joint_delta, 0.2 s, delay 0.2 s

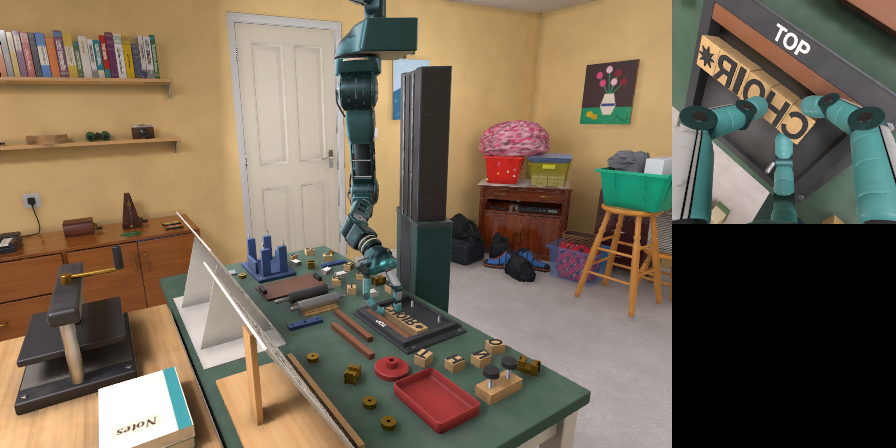R joints -73 -28 114 60 -44 113, 46 269 38, -21 38 -90, 33 -84 -44, 36, tips 0 -26 153, 23 13 153, -23 13 153. Torso joints 792. Base. Camera 285 1223 526, -10 -96 -26, -99 11 -3

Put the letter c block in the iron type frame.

R500501499502500499503t500494500i500500498m500500497
